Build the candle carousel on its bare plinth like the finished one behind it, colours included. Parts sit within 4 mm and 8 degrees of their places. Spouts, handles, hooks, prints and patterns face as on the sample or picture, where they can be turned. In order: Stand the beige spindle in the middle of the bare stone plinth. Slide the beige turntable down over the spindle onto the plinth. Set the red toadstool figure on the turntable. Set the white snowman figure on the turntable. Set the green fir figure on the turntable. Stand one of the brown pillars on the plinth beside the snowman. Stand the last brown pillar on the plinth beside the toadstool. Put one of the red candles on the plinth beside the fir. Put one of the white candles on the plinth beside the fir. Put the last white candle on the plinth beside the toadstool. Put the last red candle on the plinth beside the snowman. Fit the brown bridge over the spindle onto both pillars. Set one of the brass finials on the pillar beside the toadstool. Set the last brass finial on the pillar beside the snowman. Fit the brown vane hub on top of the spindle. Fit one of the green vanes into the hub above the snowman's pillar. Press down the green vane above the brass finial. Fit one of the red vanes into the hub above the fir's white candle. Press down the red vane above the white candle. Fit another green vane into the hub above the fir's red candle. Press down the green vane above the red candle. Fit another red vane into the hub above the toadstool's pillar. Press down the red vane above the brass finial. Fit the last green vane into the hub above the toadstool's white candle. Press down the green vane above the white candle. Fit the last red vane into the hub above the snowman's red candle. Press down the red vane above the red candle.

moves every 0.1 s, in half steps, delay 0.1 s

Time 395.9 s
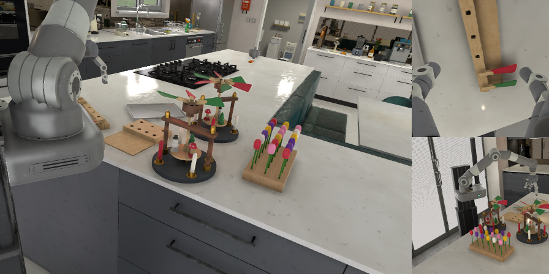C525 R378604570503600501411503455131t500422676i530625657m500576678r470624657e414501485

R430564536502478501500
R443564530502488501500
R467554519503494502500
R485536509
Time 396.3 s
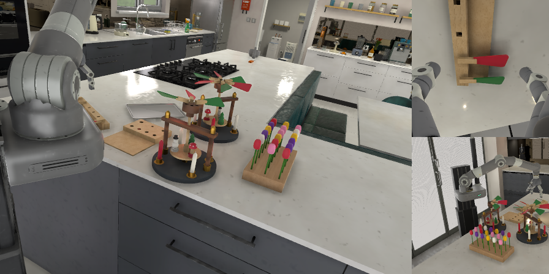C525 R360619578503600501421503438131t500422676i530625657m500576678r470624657e402521494

R498516503
hold
hold
hold
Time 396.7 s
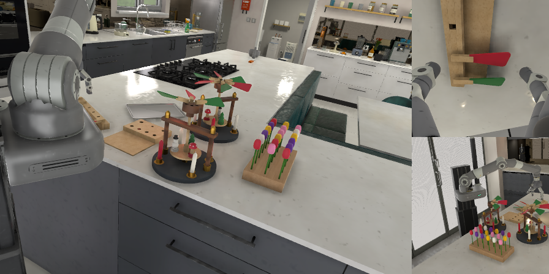C525 R359623579502600502421503438131t500422676i530625657m500576678r470624657e401522494

R501500498
hold
R499500497
hold
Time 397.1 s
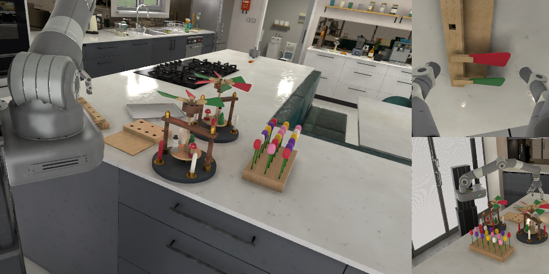C525 R359623579502600502421503438131t500422676i530625657m500576678r470624657e402522494

R501498498
hold
hold
R502514501
R503530502499500497500
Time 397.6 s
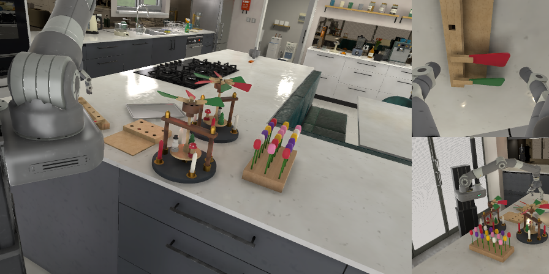C525 R359623579502600503421503438131t500422676i530625657m500576678r470624657e402521494

R503542502
R502544501
R502534501
R500522500
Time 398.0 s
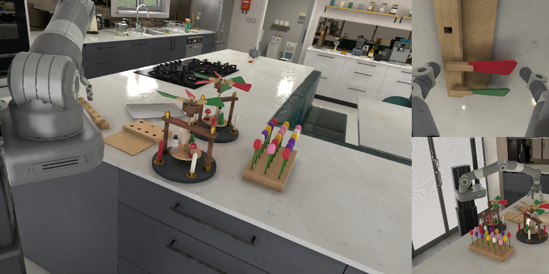C525 R360632579503600502421504438131t500422676i530625657m500576678r470624657e401526496

R500510500
R501504498
hold
Rt500505500m500496500
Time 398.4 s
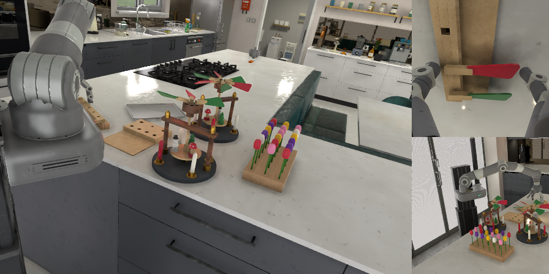C525 R360634579503600502421504438131t500422676i530625657m500576678r470624657e401528496

Rt500513500m500488500
Rm500488500
Rm500495500
R500500500t500496501m500496501
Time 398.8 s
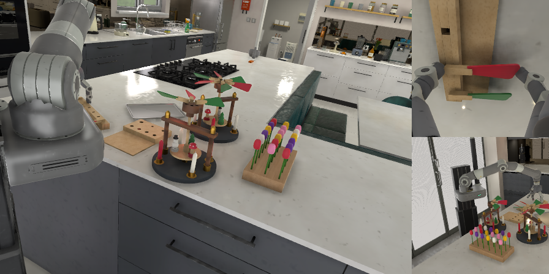C525 R360634579503600502421504438115t500431676i530625657m500569678r470624657e401528496

Rt500502501i500497502m500485501r500495504
Rt500509502i500493506m500475501r500493506
Rt500514501i500493506m500473500r500492506
Rt500516501i500492506m500472499r500492506
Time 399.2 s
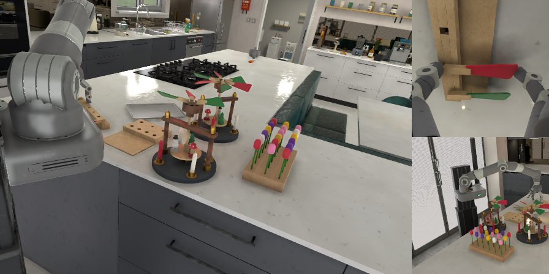C525 R360634579503600502421504438113t500429677i530620661m500565678r470619661e400528496

Rt500518500i500492506r500492506
Ri500492506r500492505
Ri500492505r500492505
Rt500517501i500492505r500492505
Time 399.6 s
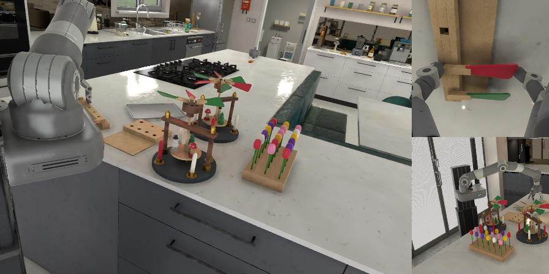C525 R360634579503600502421504438113t500430676i530611668m500565678r470609668e400528496

Ri500494504r500492505
Ri500493504r500492505
R500492500i500495503r500493504
R500478500i500498501
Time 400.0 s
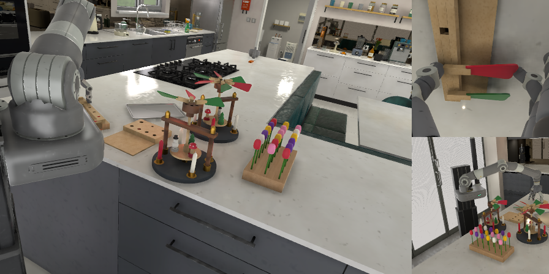C525 R360634579503600502421504438113t500429676i530602673m500565678r470600674e401528496

R498460499i500498501
R499444497
R511430490500512500500
R533424478500530500500
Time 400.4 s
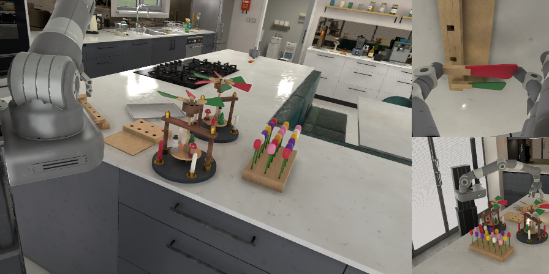C525 R360624579503600502421504439113t500429676i530600674m500565678r470597676e401524495

R552422467500544500500
R563426457501556503500
R568434453501562503500
R573442452499562502500
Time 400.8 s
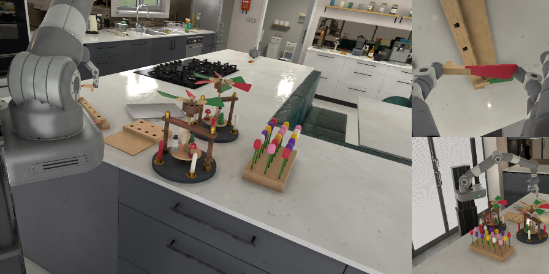C525 R372608571503600503404503472113t500429676i530600675m500565678r470597676e408506487

R572450453498562499500
R569454454500562500500
R568456453500562500500
R571458452500562500500
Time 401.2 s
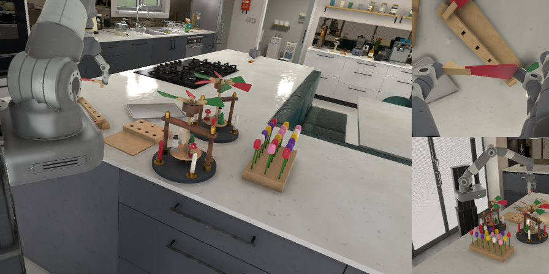C525 R387597561503600502402502520113t500429676i530600675m500565678r470597676e416489475

R571462452500562500500
R571464452500562500500
R571466452500560500500
R572468453500560500500
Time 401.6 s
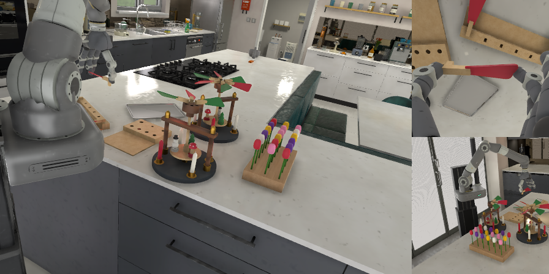C525 R403588550503600502423501563113t500429676i530600675m500565678r470597676e420478463

R571468452500562500500
R571470452498562499500
R571472452498560499500
R572472453500560500500
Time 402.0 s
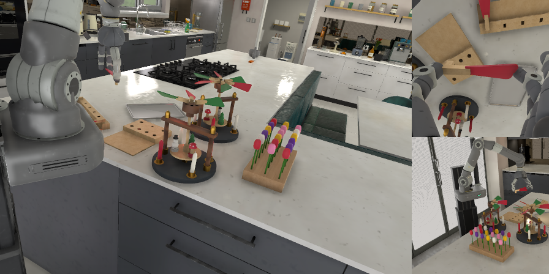C525 R419581540504600501461501592113t500429676i530600675m500565678r470597676e422471451

R573472452501562498500
R572474451499562497500
R572476451498560499500
R573476452500560500500
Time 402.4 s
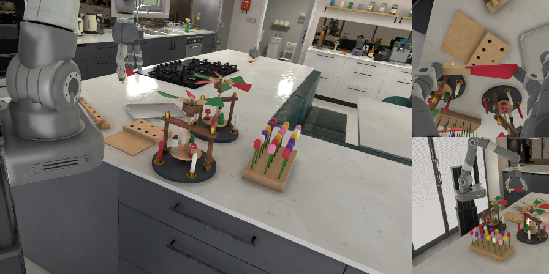C525 R435575529505600500508500600113t500429676i530600675m500565678r470597676e423466440

R575478453501560498500
R574478450499560497500
R573480452498560499500
R574482450498562499500
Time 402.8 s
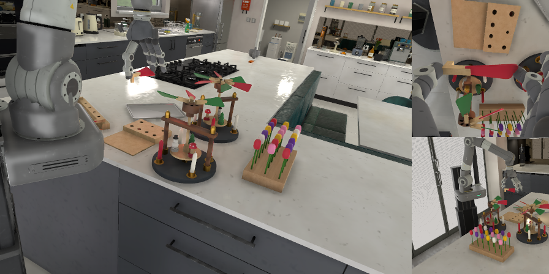C525 R452570518505600498552499585113t500429676i530600675m500565678r470597676e425463432

R577482449498562499500
R577482449499560497500
R577484449499560497500
R578486448498560499500
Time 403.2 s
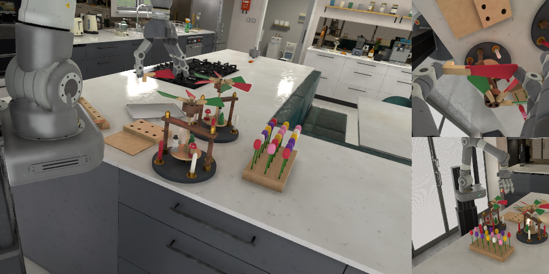C525 R469566507504600496586499551113t500429676i530600675m500565678r470597676e426462427

R581486447498560499500
R584488447498562499500
R585492445498560499500
R586496443498558499500
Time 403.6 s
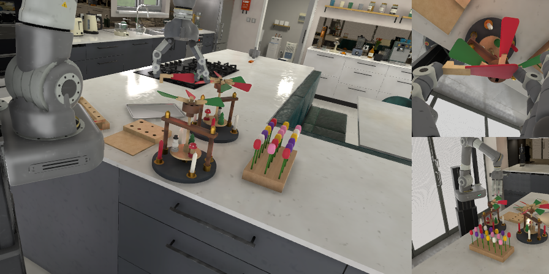C525 R487564495502600494600499505113t500429676i530600675m500565678r470597676e429462425

R586500443498556499500
R586506443498552499500
R579516446498542499500e523510524
R569528454498528499500
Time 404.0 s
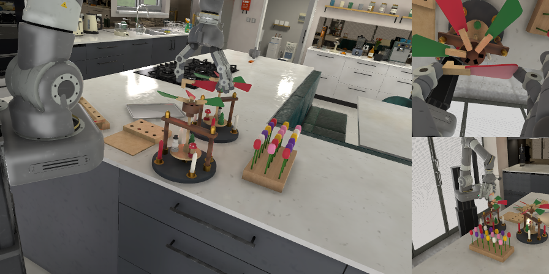C525 R506564482499600493593499464113t500429676i530600675m500565678r470597676e434463427

R551532468499514497500
R528532482
R510524492
hold
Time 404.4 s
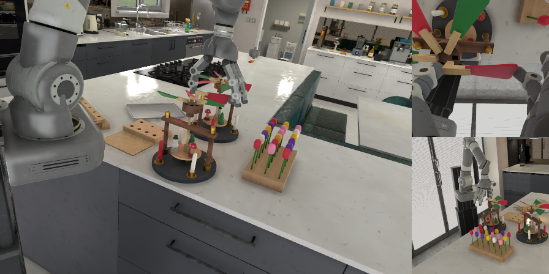C525 R515571476498600492589498455113t500429676i530600675m500565678r470597676e439465432

hold
hold
hold
hold
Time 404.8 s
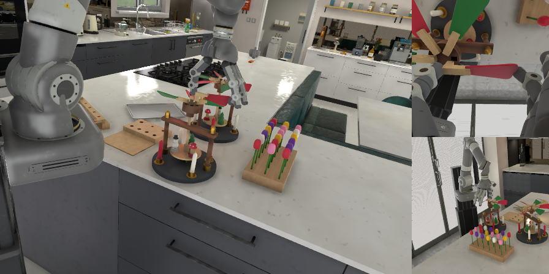C525 R515572476499600492590497455113t500429676i530600675m500565678r470597676e439465432

hold
hold
R499500502
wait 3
R506502499499500502500
R510504499500500504500
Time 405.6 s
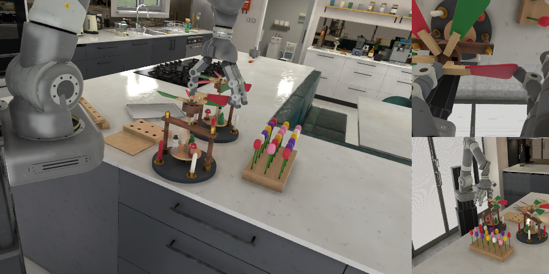C525 R515572476499600492590497456113t500429676i530600675m500565678r470597676e439465432

R507508500
R503510499
R499512497
R499514497
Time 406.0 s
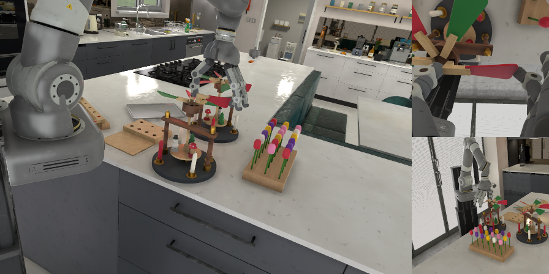C525 R517574476497600492590499456113t500429676i530600675m500565678r470597676e441466434

R502514497505500503500
R504512493512500508500
R503514492510500506500
R502516494506502502500
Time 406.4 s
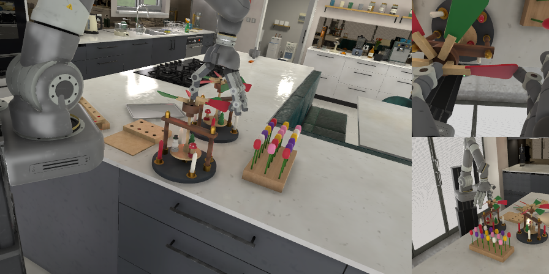C525 R517577475494600496590503456113t500429676i530600675m500565678r470597676e442467434

R498516499
R500512500500500500500
R500508500
hold
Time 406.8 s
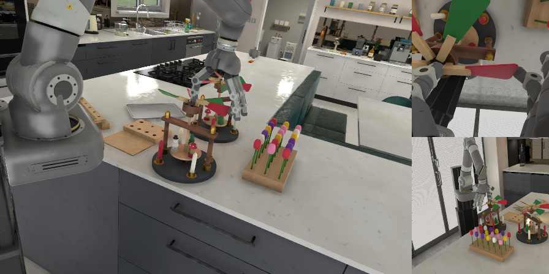C525 R517579475493600499589506455112t500429676i530600675m500565678r470597676e444467434

hold
hold
R500500500t500514502i500499500m500480500r500499500
Rt500505501m500493501r500499500
Rt500499500i500501500m500501500r500501500
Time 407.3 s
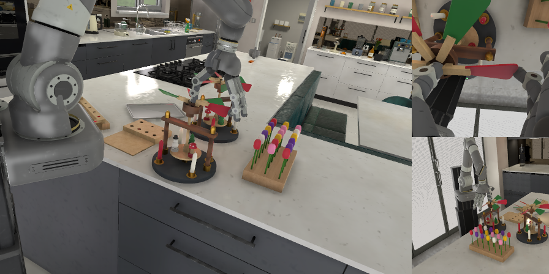C525 R517580475493600499589506455113t500429676i530599675m500565678r470597676e444467434

Rt500498500i500501500m500502500r500501500
Rt500497500m500503500
R500498500t500496501m500503500
R500494500m500503500
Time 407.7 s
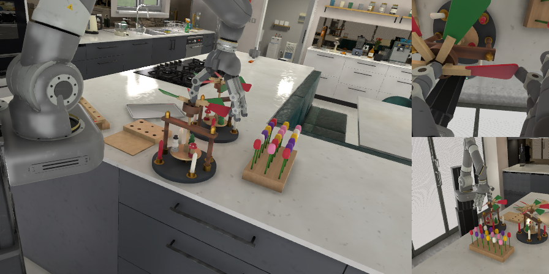C525 R517580475493600499589506455119t500426676i530600675m500568678r470597676e443467434

R500488500t500497500i500511493m500508500r500512493
R503484499501500498500i500518488r500516491
R507480497500500496500t500500499i500518487m500505500r500516490
R510478495500500493500t500499500i500514490r500513491
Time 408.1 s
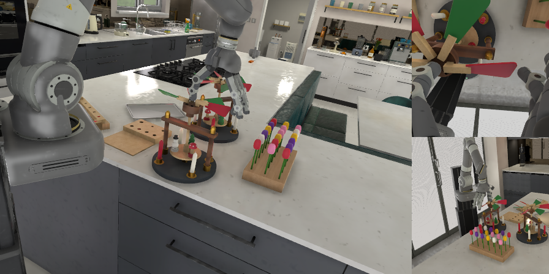C525 R517577475494600499589505455129t500423676i530612667m500575678r470610669e442466432

R516480494499500490500i500509493r500509492
R521486490499500490500i500506495r500509492
R522490488500500493500
R519496488500500496500r500505496
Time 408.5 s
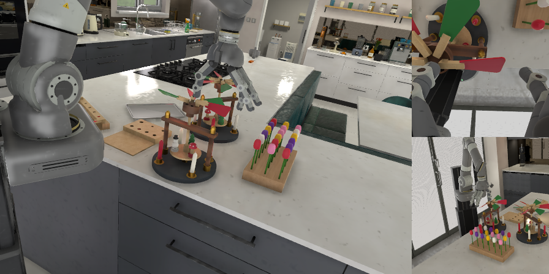C525 R521573473500600499589499455131t500422676i530624658m500576678r470620661e441465431

R514500492499500497500i500503497
R508502495
hold
hold
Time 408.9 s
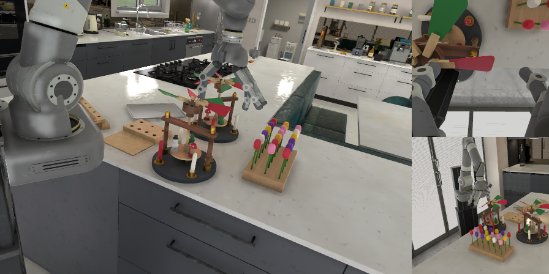C525 R524573471502600499589497455131t500422676i530622659m500576678r470625657e441465430

hold
R501504498
R502508497
R500510496
R500512496
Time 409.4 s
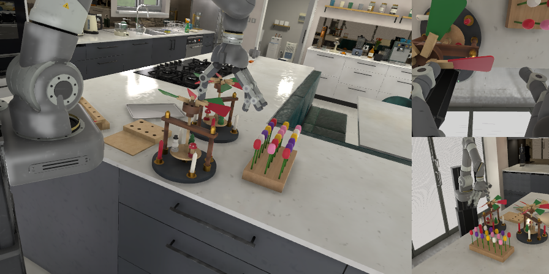C525 R524574471502600499589497455131t500422676i530622659m500576678r470625657e442466431

R502518497
R502522497
R502522497
R502522497t500501500
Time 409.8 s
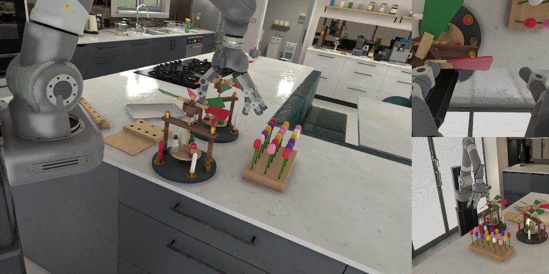C525 R525577470502600499589498455132t500421676i530622659m500576678r470625657e443466431

R501524498t500502500
R501524498t500504501
R500522500t500505501
Rt500507502
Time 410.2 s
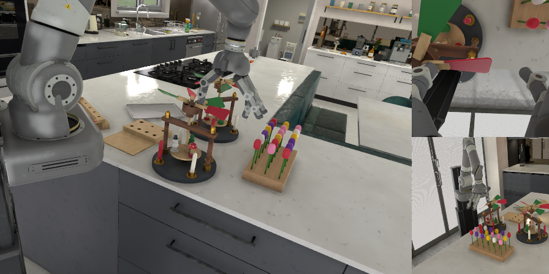C525 R525578469499600501589502455135t500417674i530622659m500576678r470625657e445467432

hold
Rt500508503
Rt500509503
R497516501
R496512502t500510503
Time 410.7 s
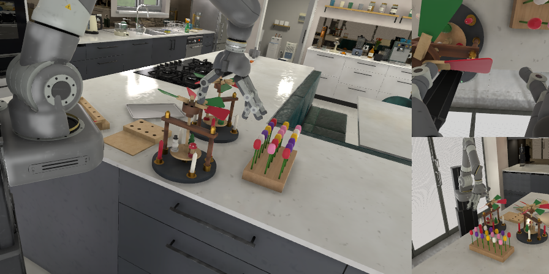C525 R525578470498600502589503455134t500419675i530622659m500576678r470625657e445467432

R496506502
R494502501t500509503
R494494501t500507502
R496484502
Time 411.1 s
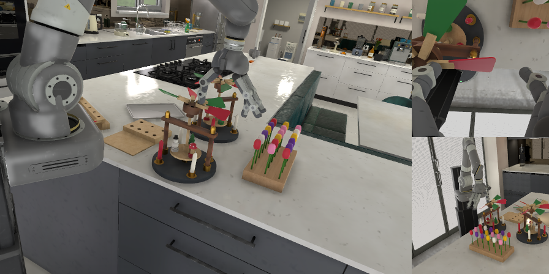C525 R524577470500600500589500455127t500426677i530622659m500576678r470625657e443466431

R494466506497496493500t500502501
R486452510498490496500t500496499
R467456522498474499500t500494498
R449468536497458501500
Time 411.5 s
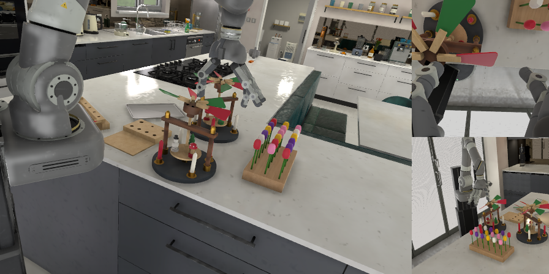C525 R521569472502600499592497461126t500426678i530622659m500576678r470625657e440465429

R434482548496446502500
R425492554496438502500
R422500555496436502500
R421506554497438501500
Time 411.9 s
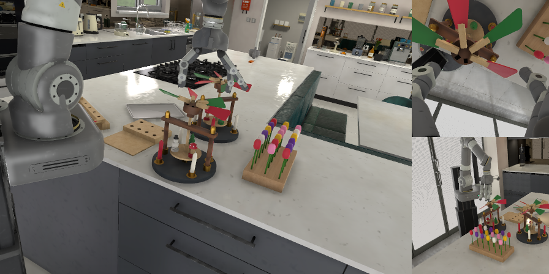C525 R506566482503600497600498504130t500422676i530622659m500576678r470625657e434463425

R420508556497438501500
R420510556496436500500
R421514557496438500500
R420516556497438501500
